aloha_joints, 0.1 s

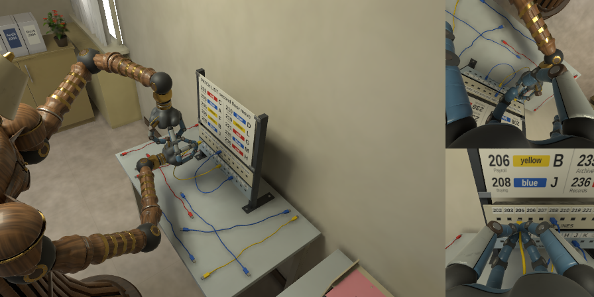R joints -18 47 -68 73 133 71 42, 759 358 998, 98 18 1, 13 -69 -71, 2, tips 0 -10 177, 11 -1 178, -1 11 178, -11 0 177. L joints 53 109 -79 114 112 -92 64, 590 201 1197, 0 0 -100, -100 0 0, 21, tips 0 20 163, 146 0 158, 0 -20 163, -146 0 157. Torso joints 327. Base. Camera 358 -826 2049, 33 68 -65, 91 -42 2
[0.919, 1.900, -1.382, 1.996, 1.947, -1.597, 1.115, 0.11, 0.000, 0.020, 0.163, 0.146, 0.000, 0.158, 0.000, -0.020, 0.163, -0.146, 0.000, 0.157, -0.320, 0.812, -1.193, 1.273, 2.319, 1.240, 0.736, 0.01, 0.000, -0.010, 0.177, 0.011, -0.001, 0.178, -0.001, 0.011, 0.178, -0.011, 0.000, 0.177, 0.327, 0.000, 0.000, 0.000]

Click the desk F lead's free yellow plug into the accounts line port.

[0.918, 1.901, -1.381, 1.995, 1.948, -1.597, 1.114, 0.11, 0.000, 0.021, 0.163, 0.146, 0.000, 0.158, 0.000, -0.020, 0.163, -0.147, 0.000, 0.158, -0.341, 0.830, -1.185, 1.204, 2.324, 1.208, 0.771, 0.00, 0.000, 0.001, 0.170, -0.010, 0.000, 0.164, 0.000, -0.009, 0.165, 0.009, 0.000, 0.165, 0.326, 0.000, 0.000, 0.000]
